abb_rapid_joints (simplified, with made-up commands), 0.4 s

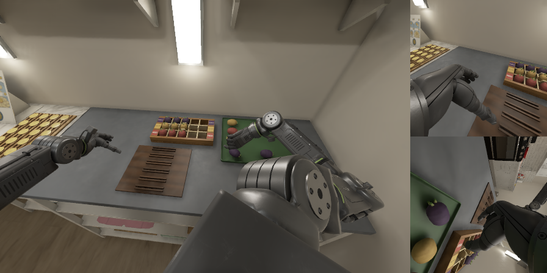R joints -48 36 58 108 103 -71 -139, 286 -519 965, 74 -22 -63, 12 97 -20, 35, tips 13 6 104, 12 72 105, 6 36 62, -8 33 56, -18 33 50. L joints 91 -2 -111 57 97 -25 62, 614 -185 1032, -19 -58 -79, -97 22 7, 81, tips 13 10 103, 18 -89 104, 3 -90 105, -11 -90 102, -24 -88 86. Torso joints 799. Base. Head -54 45. Camera 100 -69 1472, 41 -57 -71, -81 -59 0
T_ROB_R: MoveAbsJ [-48.2,36.2,57.9,107.8,103.1,-71.1,-138.8], v10, fine, tool0;
T_ROB_R: g_MoveTo 34.9;
T_ROB_R: Set_thumb [12.7,6.4,104.4];
T_ROB_R: Set_index [12.4,71.7,105.5];
T_ROB_R: Set_middle [5.5,36.1,62.0];
T_ROB_R: Set_ring [-8.1,33.3,55.8];
T_ROB_R: Set_little [-17.7,32.8,50.2];
T_ROB_L: MoveAbsJ [90.7,-2.4,-111.1,56.5,97.0,-25.3,62.0], v10, fine, tool0;
T_ROB_L: g_MoveTo 80.6;
T_ROB_L: Set_thumb [12.7,10.4,103.3];
T_ROB_L: Set_index [17.7,-89.1,104.2];
T_ROB_L: Set_middle [3.3,-89.6,105.2];
T_ROB_L: Set_ring [-10.5,-90.1,102.1];
T_ROB_L: Set_little [-23.7,-87.9,85.7];
Set_torso [799.1];
Set_base [0.0,0.0,0.0];
Set_head [-54.1,45.0];

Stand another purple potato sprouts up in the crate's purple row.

T_ROB_R: MoveAbsJ [-50.5,29.8,59.0,104.3,102.4,-73.2,-151.5], v200, fine, tool0;
T_ROB_R: g_MoveTo 35.0;
T_ROB_R: Set_thumb [13.1,6.4,104.4];
T_ROB_R: Set_index [12.3,72.0,105.5];
T_ROB_R: Set_middle [5.6,36.5,61.5];
T_ROB_R: Set_little [-18.0,33.3,49.4];
T_ROB_L: MoveAbsJ [90.5,-2.6,-111.0,56.2,97.1,-25.4,61.8], v10, fine, tool0;
